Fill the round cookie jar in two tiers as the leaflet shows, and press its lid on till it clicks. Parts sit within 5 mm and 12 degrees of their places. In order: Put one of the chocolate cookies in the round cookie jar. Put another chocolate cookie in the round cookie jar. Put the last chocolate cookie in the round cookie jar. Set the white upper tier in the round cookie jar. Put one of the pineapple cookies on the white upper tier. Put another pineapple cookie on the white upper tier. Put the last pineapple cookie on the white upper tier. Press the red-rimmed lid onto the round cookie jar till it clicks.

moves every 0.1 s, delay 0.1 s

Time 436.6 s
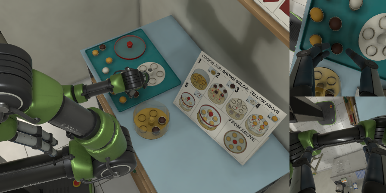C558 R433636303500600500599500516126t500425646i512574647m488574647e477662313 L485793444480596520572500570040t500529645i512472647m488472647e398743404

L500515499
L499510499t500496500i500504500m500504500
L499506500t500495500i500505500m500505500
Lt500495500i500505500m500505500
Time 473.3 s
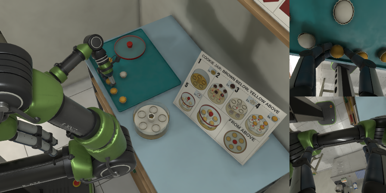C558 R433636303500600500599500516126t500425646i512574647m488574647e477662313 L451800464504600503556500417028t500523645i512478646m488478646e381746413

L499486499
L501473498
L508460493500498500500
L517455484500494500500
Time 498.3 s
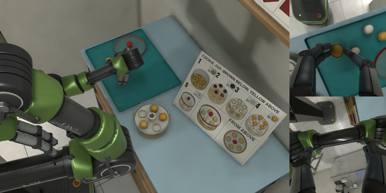C558 R433636303500600500599500516126t500425646i512574647m488574647e477662313 L469780452471596500496499600029t500523645i512476647m488477647e404740409

L540488434499531500500
L539489438499531500500
L534490444499528499500
L529492452499524499500
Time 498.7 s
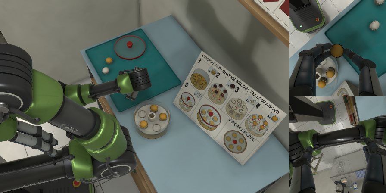C558 R433636303500600500599500516126t500425646i512574647m488574647e477662313 L483777429473596510534499594029t500523645i512476647m488477647e408739401

L521498463499518499500
L515503473499513499500
L508504484
L503503493500503500500
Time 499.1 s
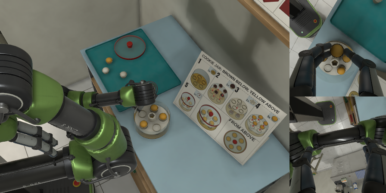C558 R433636303500600500599500516126t500425646i512574647m488574647e477662313 L493775415476596516556500583029t500523645i512476647m488477647e411738396

L500501498500501500500
hold
L499499500
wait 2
L499499501
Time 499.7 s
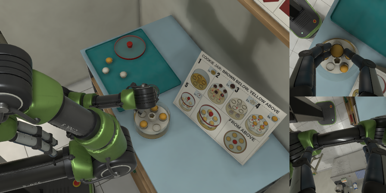C558 R433636303500600500599500516126t500425646i512574647m488574647e477662313 L494776413477596517558500581029t500523645i512476647m488477647e411737395

L498499502t500495499i500507498
hold
hold
hold
hold
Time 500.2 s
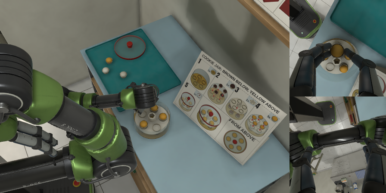C558 R433636303500600500599500516126t500425646i512574647m488574647e477662313 L493776414477596517558500581029t500523645i512477646m488478646e411737395

L499512500
L499524500
L498531500
L498529500
L498523500
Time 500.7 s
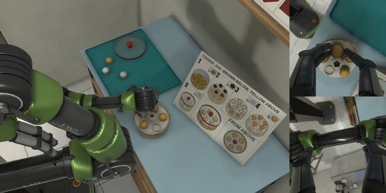C558 R433636303500600500599500516126t500425646i512574647m488574647e477662313 L493783414477596517558500581029t500523645i512477646m488478646e410738396

L499517500t500496499i500505499m500504499
L499510500t500499500i500502500m500501500
Lt500501500i500499500m500499500
Lt500502500i500498500m500498500
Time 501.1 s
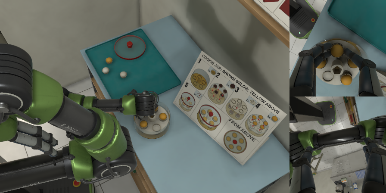C558 R433636303500600500599500516126t500425646i512574647m488574647e477662313 L493790414477596517558500581030t500524645i512476647m488477647e410738396

L499500500t500503500i500496500m500496500
Lt500503500m500496500
Lt500503500
hold
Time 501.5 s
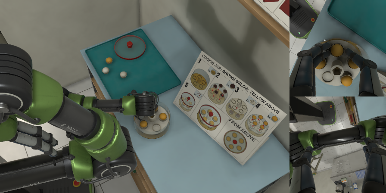C558 R433636303500600500599500516126t500425646i512574647m488574647e477662313 L493790414477596517558500581036t500527646i512473647m488474647e409738396

L499497500
L499486500
L498472501
L496456506
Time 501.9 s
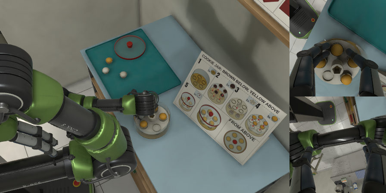C558 R433636303500600500599500516126t500425646i512574647m488574647e477662313 L493788414477596517558500581039t500529646i512472647m488472647e410738396

L492450514499499499500
L482461532498498497500
L473478550496497494500
L465495564494495491500
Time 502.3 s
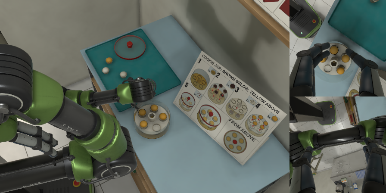C558 R433636303500600500599500516126t500425646i512574647m488574647e477662313 L490773420479597515557500582039t500529646i512472647m488472647e408739397

L463503569492494489500
L462508570492493488500
L463508569492493487500
L463509568493493486500
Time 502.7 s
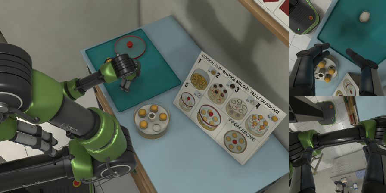C558 R433636303500600500599500516126t500425646i512574647m488574647e477662313 L478774444491600505551501586039t500529646i512472647m488472647e395744404

L463508568493493486500
L463509568494493486500
L463510568494493486500
L463513568494493486500
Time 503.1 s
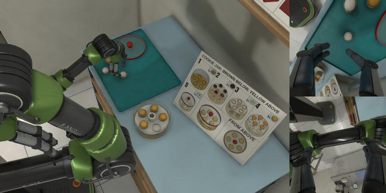C558 R433636303500600500599500516126t500425646i512574647m488574647e477662312 L465778467508600496544500590039t500529646i512472647m488472647e384746408

L463515566495494486500
L466516561496495489500
L471516553498496492500
L478518539
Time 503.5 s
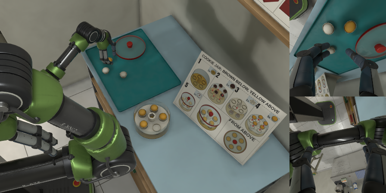C558 R433636303500600500599500516126t500425646i512574647m488574647e477662312 L453783490524597490537501593039t500529646i512472647m488472647e380746412

L485519526500499498500
L492514513
hold
hold
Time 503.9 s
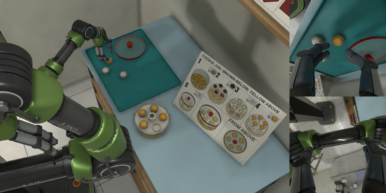C558 R433636303500600500599500516126t500425646i512574647m488574647e477662313 L449789499526596489536501593039t500529646i512472647m488472647e380745416

L499499499
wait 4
L499499498
hold
hold
hold
L500509499
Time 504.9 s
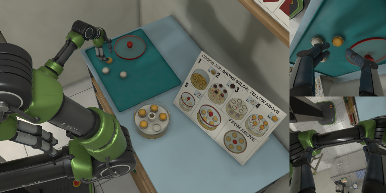C558 R433636303500600500599500516126t500425646i512574647m488574647e477662313 L449789499526596490536500593039t500529646i512472647m488472647e380745416

L500519499
L499524499
L499521499
L499515500
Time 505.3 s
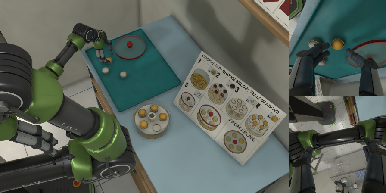C558 R433636303500600500599500516126t500425646i512574647m488574647e477662313 L449794499526596490536500593039t500529646i512472647m488472647e380745416

L499509499t500496500i500505500m500505500
L499505499t500495500
L499502499t500495500i500505500m500505500
Lt500499500i500501500m500501500
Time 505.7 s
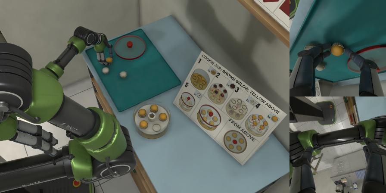C558 R433636303500600500599500516126t500425646i512574647m488574647e477662313 L449799499526596490536500593033t500526646i512475647m488475647e380745416

Lt500496499i500503499m500503499
Lt500494498i500505499m500505499
hold
Lm500505499
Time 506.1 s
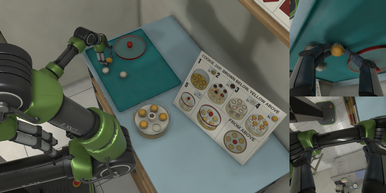C558 R433636303500600500599500516126t500425646i512574647m488574647e477662313 L449799499526596490536500593030t500524645i512477646m488477647e380745416

Lt500496499
hold
L499498499
L499486499
L501472497
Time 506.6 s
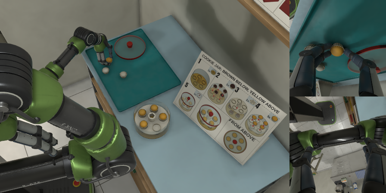C558 R433636303500600500599500516126t500425646i512574647m488574647e477662313 L449799499526596490536500593029t500524645i512477647m488477647e380745416

L507460487
L515457472500502500500
L524464455500506500500
L532474442500510500500
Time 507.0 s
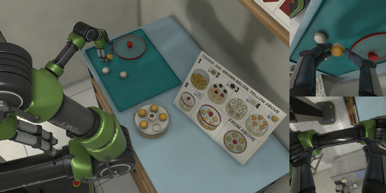C558 R433636303500600500599500516126t500425646i512574647m488574647e477662313 L452786493526596490537500593029t500524645i512477647m488477647e380746414

L536483434500513500500t500495499i500505499m500506499
L538488432500515500500
L538490432499516499500
L538491432499516499500m500505498
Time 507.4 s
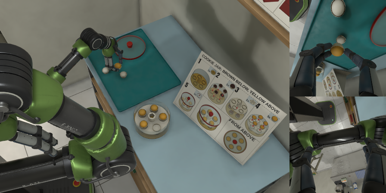C558 R433636303500600500599500516126t500425646i512574647m488574647e477662313 L465780471524596487551499586029t500524645i512478647m488477647e379747408

L538490432499516499500
L538490431499517500500
L539490431499517500500
L539490431499517500500
